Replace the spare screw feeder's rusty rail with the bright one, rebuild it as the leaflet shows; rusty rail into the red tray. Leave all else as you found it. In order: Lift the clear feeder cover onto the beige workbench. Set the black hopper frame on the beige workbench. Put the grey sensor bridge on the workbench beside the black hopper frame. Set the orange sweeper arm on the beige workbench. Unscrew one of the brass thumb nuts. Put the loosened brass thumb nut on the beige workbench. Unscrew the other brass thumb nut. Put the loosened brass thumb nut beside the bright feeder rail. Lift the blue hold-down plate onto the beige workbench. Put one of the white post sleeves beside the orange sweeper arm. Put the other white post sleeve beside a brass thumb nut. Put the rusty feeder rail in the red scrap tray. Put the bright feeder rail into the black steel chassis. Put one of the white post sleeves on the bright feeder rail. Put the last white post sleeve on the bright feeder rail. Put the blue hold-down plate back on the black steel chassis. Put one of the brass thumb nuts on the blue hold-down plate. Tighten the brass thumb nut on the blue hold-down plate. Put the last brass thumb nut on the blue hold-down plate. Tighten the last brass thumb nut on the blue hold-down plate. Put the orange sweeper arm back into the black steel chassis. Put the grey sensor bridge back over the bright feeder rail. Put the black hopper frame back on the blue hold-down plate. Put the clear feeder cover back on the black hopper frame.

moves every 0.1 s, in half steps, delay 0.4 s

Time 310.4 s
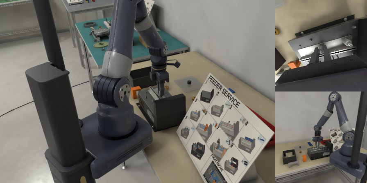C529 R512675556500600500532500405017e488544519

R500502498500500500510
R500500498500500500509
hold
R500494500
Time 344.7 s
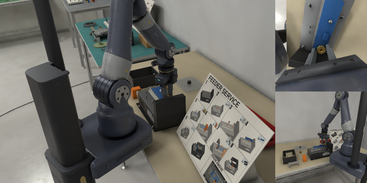C529 R518670536500600500552500585035e487539505

R500498498
R500498498500508500500
R500498498500550500500
R500498498500594500500
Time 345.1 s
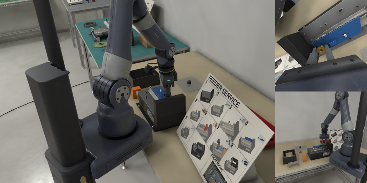C529 R518670536500600500491500600027e487539505

R500500498500612500500
R500500498500616500500
R500500498500616500500
R500500498500616500500
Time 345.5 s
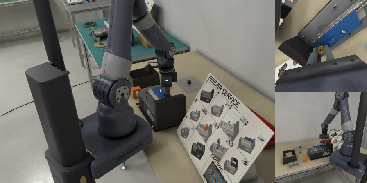C529 R518670536500600500518500598027e487539505

R500498498500616500500
R500498498500618500500
R500498498500616500500
R500498498500618500500
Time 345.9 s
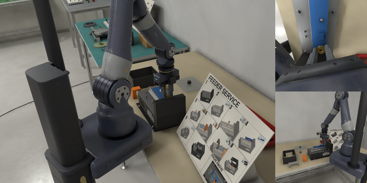C529 R518670536500600500587500549027e487539505

R500498498500618500500
R500498498500614500500
R500498498500616500500
R500498498502618500500
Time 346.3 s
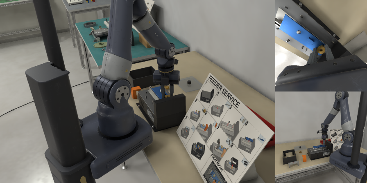C529 R518670536500600500593500462027e487539505

R500498498502616500500
R500498498502616500500
R500500498502618500500
R500500498502616500500
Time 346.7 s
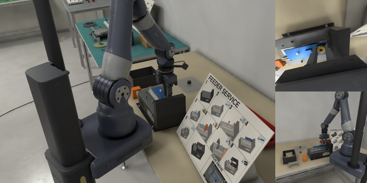C529 R518670536500600500529500404027e487539505

R500500498502616500500
R500500498502616500500
R500500498502616500500
R500500498500616500500
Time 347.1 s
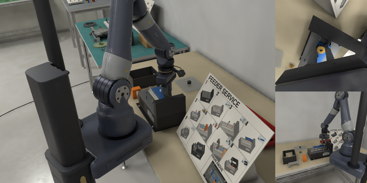C529 R518670536500600500443500418027e487539505

R500500498500616500500
R500500498500610500500
R500498498500566500500
R500498498500524500500
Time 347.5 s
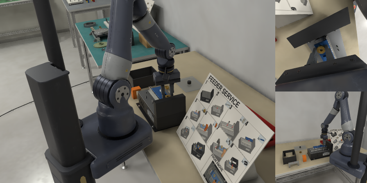C529 R518670536500600500400500492027e487539505

hold
hold
R500498498500500500510
R500498498500500500508
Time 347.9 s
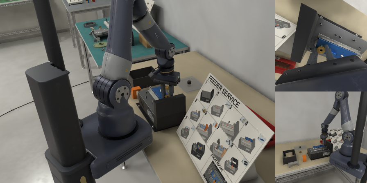C529 R518670536500600500415500553027e487539505

hold
hold
R500500498500490500500
R500500498500450500500
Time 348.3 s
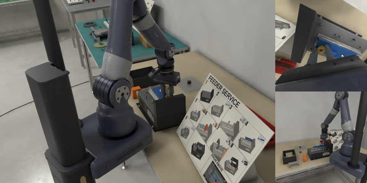C529 R518670536500600500415500553031e487539505

R500500500500406500500
R500500500500386500500
R500500498500386500500
R500500498500384500500
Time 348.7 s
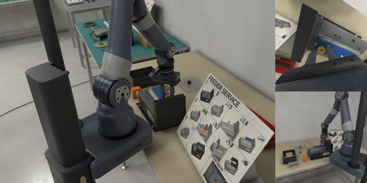C529 R518670536500600500411500546035e487539505

R500498500500384500500
R500498500500384500500
R500500498500384500500
R500500498500384500500
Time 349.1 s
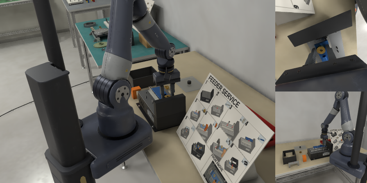C529 R518670536500600500407500464035e487539505

R500500498500384500500
R500500500500384500500
R500500500500382500500
R500498498500384500500
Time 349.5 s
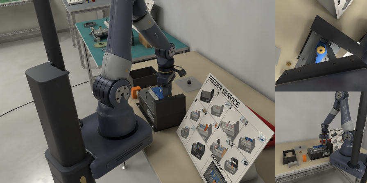C529 R518670536500600500470500405035e487539505

R500498498500384500500
R500500498500382500500
R500500500500384500500
R500500500500384500500
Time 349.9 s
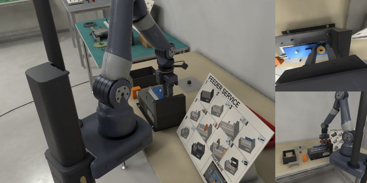C529 R518670536500600500555500416035e487539505

R500498498500384498500
R500498498500386498500
R500500498500386500500
R500500500500382500500
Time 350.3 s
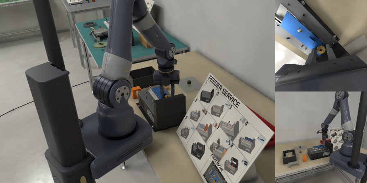C529 R518670536500600500600500492035e487539505

R500500500500390500465
R500500498500434500500
hold
hold
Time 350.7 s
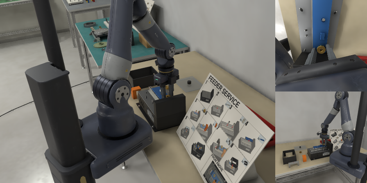C529 R518670536500600500569500572035e487539505

R500498498500508500500
R500498498500550500500
R500498498500594500500
R500500498500614500500
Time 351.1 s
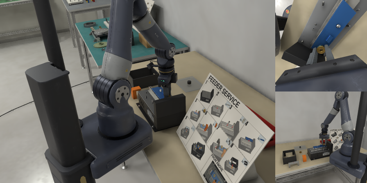C529 R518670536500600500535500594027e487539505

R500500498500616500500
R500500498500614500500
R500500498500616500500
R500500498500618500500
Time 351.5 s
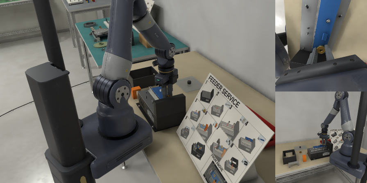C529 R518670536500600500575500567027e487539505

R500500498500620500500
R500500498500616500500
R500500498500616500500
R500500498500618500500
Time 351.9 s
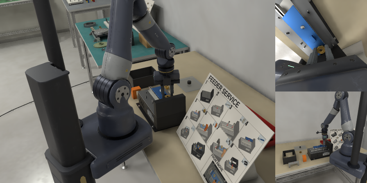C529 R518670536500600500599500484027e487539505

R500498498502616500500
R500498498502618500500
R500498498502620500500
R500498498502618500500
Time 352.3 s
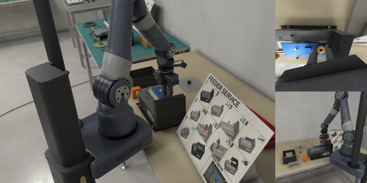C529 R518670536500600500550500413027e487539505

R500500498502616500500
R500500498502616500500
R500500498502618500500
R500500498500618500500
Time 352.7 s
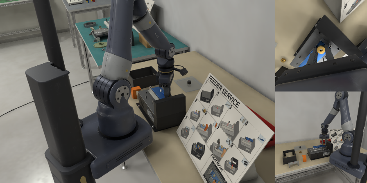C529 R518670536500600500463500407027e487539505

R500500498500480500500
hold
hold
hold
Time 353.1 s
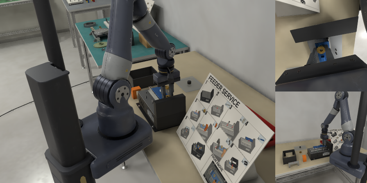C529 R518670536500600500405500470028e487539505

hold
R500500500500500500510
R500500500500500500509
hold
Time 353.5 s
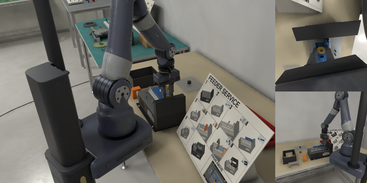C529 R518670536500600500413500451027e487539505

hold
R500496498
R500480498
R500464502500496500505
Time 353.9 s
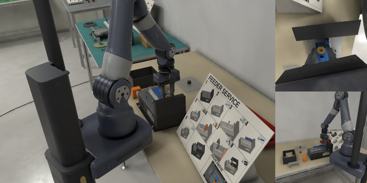C529 R518670536500600500413500451036e487539506

R501466522500478500500
R501476546500454500500
R504486578500428500500
R504492600500410500500
R505494614500398500500
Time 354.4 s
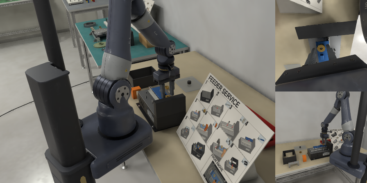C529 R518666536500600500413500450038e484538503

R505496618502394500500
R507500618502394500500
R507504616500396500500
R505514618500392500500
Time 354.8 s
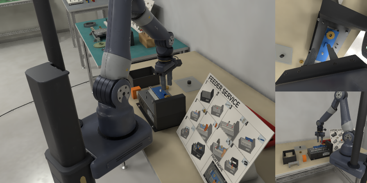C529 R519662552500600500449500414041e485540509

R505526614502392500500
R504544602502394502500
R504562588502396500500
R504580568502400500500
